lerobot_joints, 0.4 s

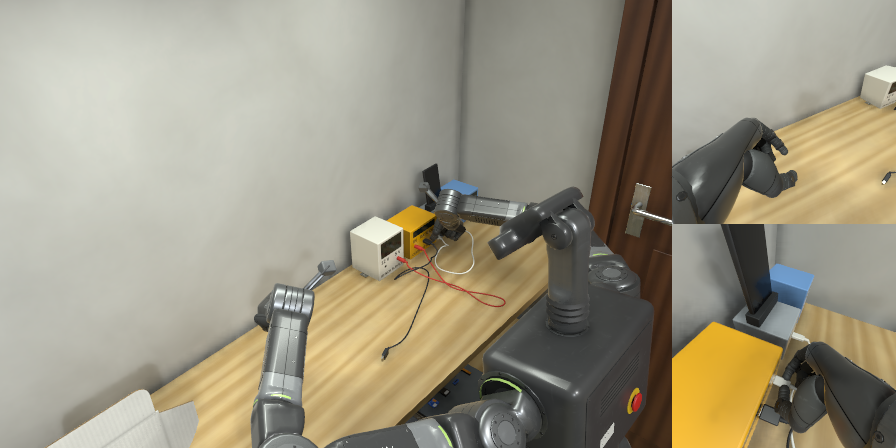R joints 86 51 -80 71 49 -80 122, 650 -461 30, 41 16 -90, 2 -99 -16, 0, tips 16 36 105, 18 58 108, 6 45 63, -10 42 56, -22 42 51. L joints 142 68 -117 117 92 -54 58, 489 226 233, 8 -38 -92, -100 1 -8, 14, tips 15 -26 125, 15 -68 126, 6 -43 74, -10 -40 66, -21 -39 60. Torso joints 208. Base. Camera -257 757 1012, 64 -57 -52, -70 -71 -7
{"right_j1.pos": 86.4, "right_j2.pos": 51.4, "right_j3.pos": -80.3, "right_j4.pos": 71.1, "right_j5.pos": 48.9, "right_j6.pos": -79.5, "right_j7.pos": 121.6, "right_grip.pos": 0, "right_thumb_x.pos": 16.4, "right_thumb_y.pos": 36.3, "right_thumb_z.pos": 105.3, "right_index_x.pos": 18.3, "right_index_y.pos": 57.7, "right_index_z.pos": 108.1, "right_middle_x.pos": 6.2, "right_middle_y.pos": 44.6, "right_middle_z.pos": 63.2, "right_ring_x.pos": -10.5, "right_ring_y.pos": 42.2, "right_ring_z.pos": 56.3, "right_little_x.pos": -21.8, "right_little_y.pos": 41.9, "right_little_z.pos": 51.0, "left_j1.pos": 142.3, "left_j2.pos": 67.8, "left_j3.pos": -116.6, "left_j4.pos": 117.0, "left_j5.pos": 91.7, "left_j6.pos": -53.9, "left_j7.pos": 58.3, "left_grip.pos": 15, "left_thumb_x.pos": 15.0, "left_thumb_y.pos": -26.4, "left_thumb_z.pos": 124.6, "left_index_x.pos": 15.3, "left_index_y.pos": -67.9, "left_index_z.pos": 125.7, "left_middle_x.pos": 6.4, "left_middle_y.pos": -43.4, "left_middle_z.pos": 74.1, "left_ring_x.pos": -9.9, "left_ring_y.pos": -40.3, "left_ring_z.pos": 66.4, "left_little_x.pos": -21.1, "left_little_y.pos": -38.9, "left_little_z.pos": 59.8, "t1.pos": 208.3, "forward.pos": 0.0, "left.pos": 0.0, "turn_left.pos": 0.0}

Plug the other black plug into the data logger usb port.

{"right_j1.pos": 87.7, "right_j2.pos": 48.2, "right_j3.pos": -78.6, "right_j4.pos": 63.9, "right_j5.pos": 54.3, "right_j6.pos": -81.6, "right_j7.pos": 116.3, "right_grip.pos": 0, "right_thumb_x.pos": 19.8, "right_thumb_y.pos": 52.0, "right_thumb_z.pos": 96.4, "right_index_x.pos": 21.8, "right_index_y.pos": 41.0, "right_index_z.pos": 98.2, "right_middle_x.pos": 6.2, "right_middle_y.pos": 44.6, "right_middle_z.pos": 63.1, "right_ring_x.pos": -10.7, "right_ring_y.pos": 42.4, "right_ring_z.pos": 56.1, "right_little_x.pos": -21.4, "right_little_y.pos": 42.0, "right_little_z.pos": 50.9, "left_j1.pos": 142.3, "left_j2.pos": 67.7, "left_j3.pos": -116.7, "left_j4.pos": 116.9, "left_j5.pos": 91.7, "left_j6.pos": -53.8, "left_j7.pos": 58.2, "left_grip.pos": 15, "left_thumb_x.pos": 14.7, "left_thumb_y.pos": -27.2, "left_thumb_z.pos": 124.1, "left_index_x.pos": 15.3, "left_index_y.pos": -68.0, "left_index_z.pos": 125.6, "left_middle_x.pos": 6.3, "left_middle_y.pos": -43.6, "left_middle_z.pos": 73.8, "left_ring_x.pos": -10.0, "left_ring_y.pos": -40.5, "left_ring_z.pos": 65.8, "left_little_x.pos": -21.2, "left_little_y.pos": -39.7, "left_little_z.pos": 59.3, "t1.pos": 208.3, "forward.pos": 0.0, "left.pos": 0.0, "turn_left.pos": 0.0}
